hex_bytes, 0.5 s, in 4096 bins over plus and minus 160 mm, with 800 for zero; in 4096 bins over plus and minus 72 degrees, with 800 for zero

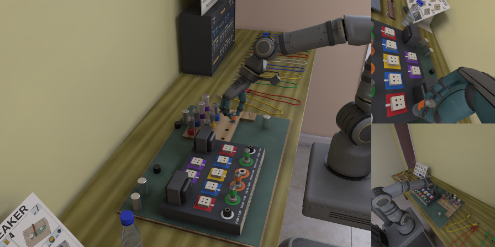R 116 605 949, 0 100 0, -94 0 -33, 13, tips 13 27 104, 18 52 105, 4 53 105. Base. Camera 781, -3 55 83, 100 5 0

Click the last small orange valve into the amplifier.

CEB93F9FE800800800FFF800800800800800800800800800800800800
